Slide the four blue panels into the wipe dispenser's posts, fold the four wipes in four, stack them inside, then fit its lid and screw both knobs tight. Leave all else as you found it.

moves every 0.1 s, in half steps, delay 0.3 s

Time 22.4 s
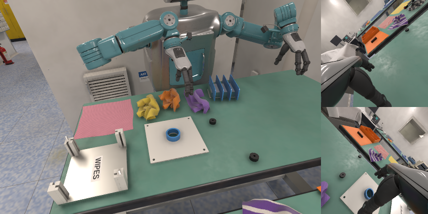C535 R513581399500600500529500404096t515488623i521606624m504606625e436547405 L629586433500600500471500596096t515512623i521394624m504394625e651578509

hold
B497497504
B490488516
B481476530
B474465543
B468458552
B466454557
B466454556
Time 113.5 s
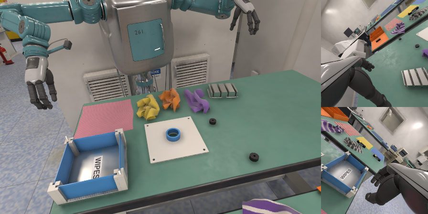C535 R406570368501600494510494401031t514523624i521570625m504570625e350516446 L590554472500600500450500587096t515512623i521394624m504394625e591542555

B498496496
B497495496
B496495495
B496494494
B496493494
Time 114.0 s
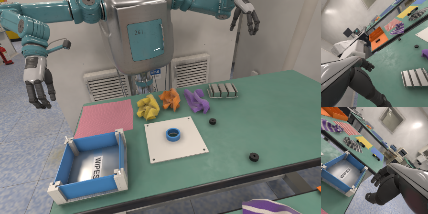C535 R404570369500600494509494401031t514523624i521570625m504570625e349516446 L588554471500600500451500587096t515512623i521394624m504394625e590542554

B496493494
B495493493
B495492492
B495492492
B495492492
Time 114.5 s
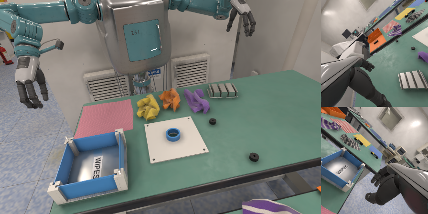C535 R396570370500600494507494400031t514523624i521570625m504570625e343516449 L583554468500600500453500588096t515512623i521394624m504394625e587542552

B494491492
B494491492
B494491491
B494491491
B494491491
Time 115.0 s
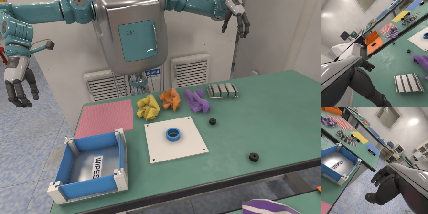C535 R386570372500600494504494400031t514523624i521570625m504570625e335516453 L576554465500600500456500590096t515512623i521394624m504394625e582542548

B494491492
B495491492
B495492492
B495492492
B495492493
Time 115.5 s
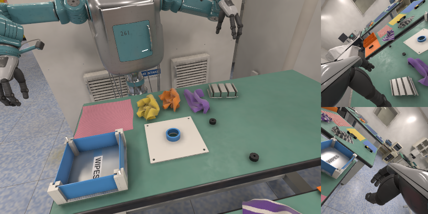C535 R375570375500600494501494400031t514523624i521570625m504570625e327516457 L567554462500600500459500591096t515512623i521394624m504394625e577542545

B495493493
B495493493
B496494494
B497494495
B497495495
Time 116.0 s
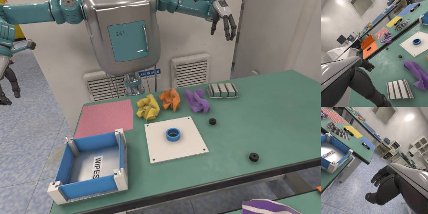C535 R365570378500600494498494400031t514523624i521570625m504570625e320516461 L560554459500600500461500592096t515512623i521394624m504394625e572542542

B497496496
B497496496
hold
B499498498
hold
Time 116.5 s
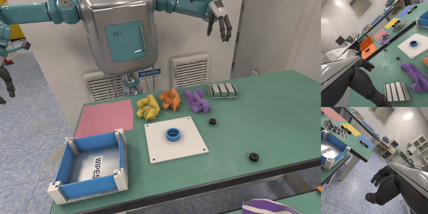C535 R359570380500600494496494400031t514523624i521570625m504570625e315516464 L556554457500600500463500593096t515512623i521394624m504394625e569542539

hold
hold
hold
hold
hold
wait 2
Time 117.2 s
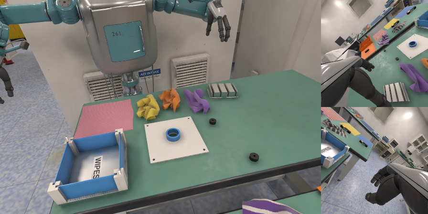C535 R358570381500600494495494400031t514523624i521570625m504570625e314516465 L555554457500600500463500593096t515512623i521394624m504394625e568542539

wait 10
B501497498
B503488489
B507473475
B510459463
B512450456
B512449455
B510455460
B508466470
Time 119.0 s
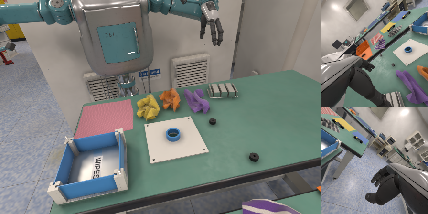C535 R340570380499600494489494401031t514523624i521570625m504570625e301516467 L541554443500600500470500595096t515512623i521394624m504394625e559542524

B505482483
hold
hold
hold
hold
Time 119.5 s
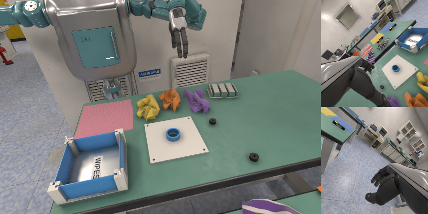C535 R301571381499600494476494403031t514523624i521570625m504570625e275516473 L509553417501600500482500598096t515512623i521394624m504394625e539542495

hold
hold
hold
hold
R498502499e500496500 L498502499e500496504
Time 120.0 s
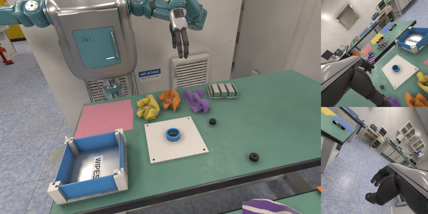C535 R303570381498600494476494403031t514523624i521570625m504570625e276516473 L511554418500600500482500598096t515512623i521394624m504394625e540542496

R500502500e501492498 Le499492509
Re499488497 Le498486511
R500502500e499484497 Le497482515
Re500480496 L500502500e496478517
Re500476496 Le496476517
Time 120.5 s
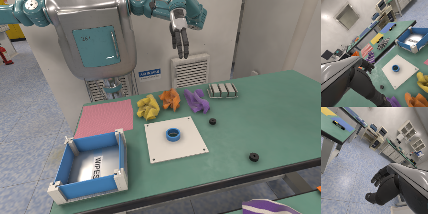C535 R303570381499600494476494403031t514523624i521570625m504570625e276515473 L511554418500600500482500598096t515512623i521394624m504394625e539541497

Re500476496 Le496474517
Re502476497 Le495474518
Re503476495 Le494472517
Re503476495 Le494470517
Re503474495 Le495470516
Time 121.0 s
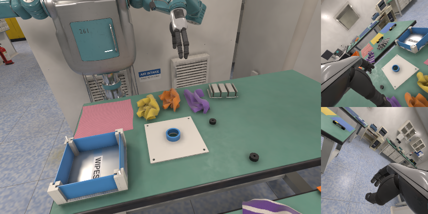C535 R303571382498600494476494403031t514523624i521570625m504570625e276510472 L511554418500600500482500598096t515512623i521394624m504394625e538535501

R500500500e503476495 Le493472515
Re503478495 L500500500e494476513
Re503482495 L500498500e496478509
Re502486497 Le496482507
R500498500 L500498500
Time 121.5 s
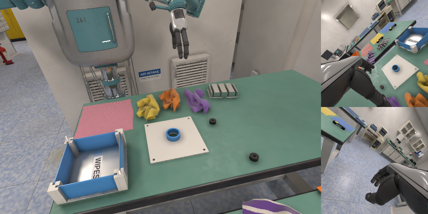C535 R303570381498600494476494403031t514523624i521570625m504570625e277503471 L511554418500600500482500598096t515512623i521394624m504394625e537527505

Re501492498 Le498492503
R500498500
hold
hold
hold
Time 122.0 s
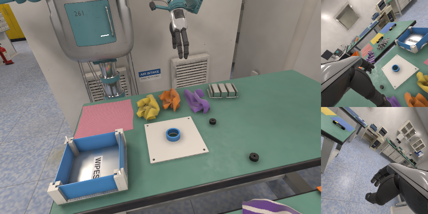C535 R303571382498600494476494403031t514523624i521570625m504570625e278500470 L511554418500600500482500598096t515512623i521394624m504394625e536524506

hold
R504500500499500497500
R515502503501502491500
R533508505503504481500
R555510507503508469500
R573512512505512456500
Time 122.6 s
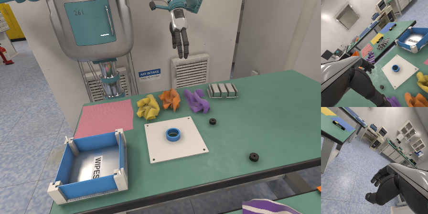C535 R303570382499600494476494403031t514523624i521570625m504570625e278499470 L511554418500600500482500598096t515512623i521394624m504394625e536523507

R593510515508516443500
R605504518512522434500
R617494521517528423500
R627482525525532414500
R630472524532538406500
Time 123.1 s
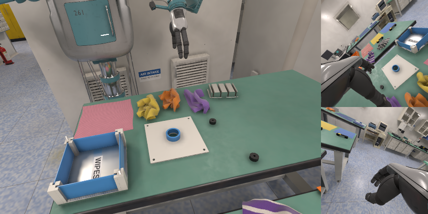C535 R320573384531595497468507406031t514523624i521570625m504570625e278501469 L511554418500600500482500598096t515512623i521394624m504394625e536523507

R625460521540544402500
R615448517549548398500e508514488
R601440513560552393500e509512487
R585438505570556393500
R565446499578558394500
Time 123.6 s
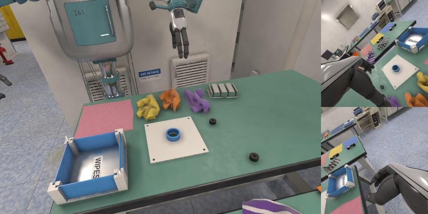C535 R355565390589545494465558426031t515523624i521570625m504570625e280506467 L511554418500600500482500598096t515512623i521394624m504394625e536523507

R549456494586560393500
R531472489593560396500
R519492489600560398500
R510514495604560403500
R503536502605558408500
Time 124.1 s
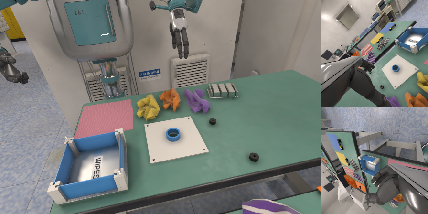C535 R375548389580472447525596487031t515523624i521570625m504570625e282511464 L511554418500600500482500598096t515512623i521394624m504394625e536523507

R501554513605558415500e513522492
R503566528605558423500e514518490
R506570542601556432500e512518493
R509574556597554439500e512522496
R511572564591552447500e512520496
